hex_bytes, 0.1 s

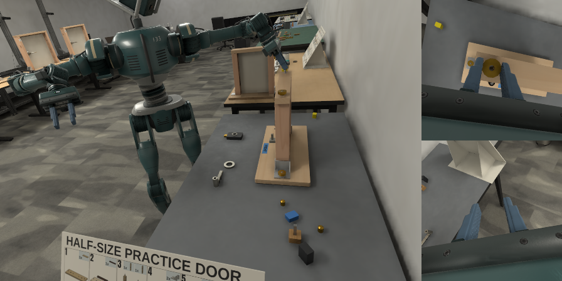R -504 262 723, 30 58 -76, -93 0 -37, 38. L 282 280 1098, 47 87 -15, -29 -1 -96, 28. Base. Camera 1378, -7 48 88, 99 14 0

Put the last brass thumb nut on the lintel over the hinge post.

800800800800800800A797F4800815800800800FF9800800800
